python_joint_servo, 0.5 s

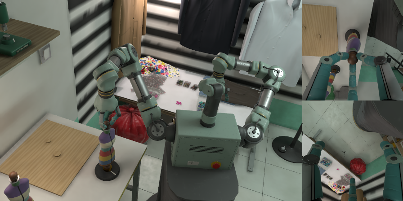R joints 117 29 -86 114 -101 117 138, 380 -95 169, 0 0 -100, 0 100 0, 142, tips 0 -82 147, 71 41 147, -71 41 147. L joints 142 26 21 113 -106 -121 -26, -47 438 315, -1 0 -100, 27 -96 0, 23, tips 0 20 146, 17 -9 146, -17 -10 146. Torso joints 172. Base. Camera -988 294 1191, 79 -3 -62, 3 -100 8
right.servo_j([2.034, 0.511, -1.505, 1.997, -1.767, 2.045, 2.407])
right.gripper.move(0.142)
right.move_thumb(0.000, -0.082, 0.147)
right.move_index(0.071, 0.041, 0.147)
right.move_middle(-0.071, 0.041, 0.147)
left.servo_j([2.477, 0.451, 0.373, 1.974, -1.843, -2.105, -0.450])
left.gripper.move(0.023)
left.move_thumb(0.000, 0.020, 0.146)
left.move_index(0.017, -0.009, 0.146)
left.move_middle(-0.017, -0.010, 0.146)
torso.move(0.172)
base.move(0.000, 0.000, 0.000)

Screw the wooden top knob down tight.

left.servo_j([2.553, 0.302, 0.500, 1.975, -2.004, -1.942, -1.551])
left.gripper.move(0.008)
left.move_thumb(0.000, 0.012, 0.142)
left.move_index(0.008, -0.004, 0.142)
left.move_middle(-0.007, -0.006, 0.142)
base.move(0.000, 0.000, -0.001)
